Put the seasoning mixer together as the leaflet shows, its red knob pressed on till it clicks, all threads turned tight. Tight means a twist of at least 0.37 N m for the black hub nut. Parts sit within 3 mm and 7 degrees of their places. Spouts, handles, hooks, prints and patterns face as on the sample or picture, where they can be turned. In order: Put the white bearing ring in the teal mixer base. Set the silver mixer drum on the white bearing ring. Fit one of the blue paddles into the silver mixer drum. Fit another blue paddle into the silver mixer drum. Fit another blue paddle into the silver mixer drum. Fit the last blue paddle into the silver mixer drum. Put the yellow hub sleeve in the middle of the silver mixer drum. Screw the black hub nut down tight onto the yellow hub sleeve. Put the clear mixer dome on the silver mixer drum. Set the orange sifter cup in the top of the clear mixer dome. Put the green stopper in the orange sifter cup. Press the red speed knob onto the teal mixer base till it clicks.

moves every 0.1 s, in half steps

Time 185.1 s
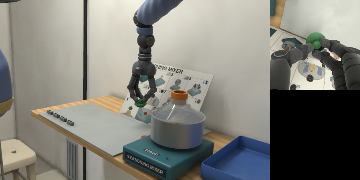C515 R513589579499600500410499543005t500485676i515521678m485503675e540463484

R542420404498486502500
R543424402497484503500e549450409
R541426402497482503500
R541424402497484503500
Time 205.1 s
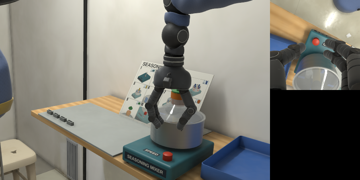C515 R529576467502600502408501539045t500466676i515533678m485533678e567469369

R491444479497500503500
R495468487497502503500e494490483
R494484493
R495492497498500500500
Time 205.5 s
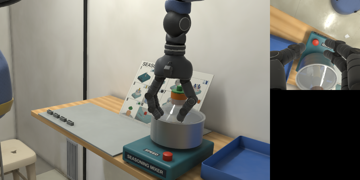C515 R528568463500600501408500539045t500466676i515533678m485533678e566467365

hold
hold
hold
hold
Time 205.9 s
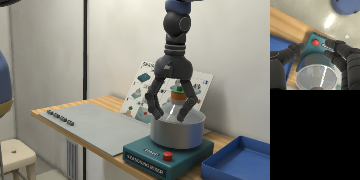C515 R528568463500600500408500539045t500466676i515533678m485533678e566466365

hold
hold
hold
hold
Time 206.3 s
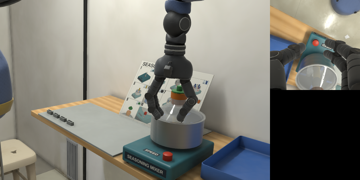C515 R528568463500600500408500539045t500466676i515533678m485533678e566466365

done
